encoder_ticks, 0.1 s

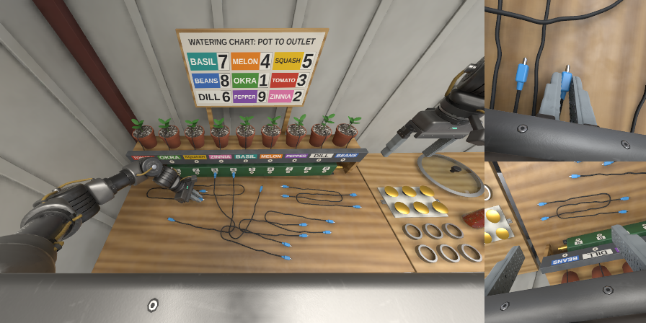R joints -24 132 17 115 -61 28 137, 427 -467 441, 0 0 -100, 0 100 0, 110. L joints 44 38 -68 77 -61 -4 -161, 477 215 36, -4 -48 -88, -100 8 0, 12. Torso joints 913. Base. Head 0 52. Camera 126 0 782, 62 0 -79, 0 -100 0
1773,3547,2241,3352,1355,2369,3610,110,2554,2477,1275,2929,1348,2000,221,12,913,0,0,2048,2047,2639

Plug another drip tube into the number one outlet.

1773,3547,2241,3352,1355,2369,3610,110,2571,2506,1295,3000,1317,1990,288,0,913,0,0,2048,2047,2639
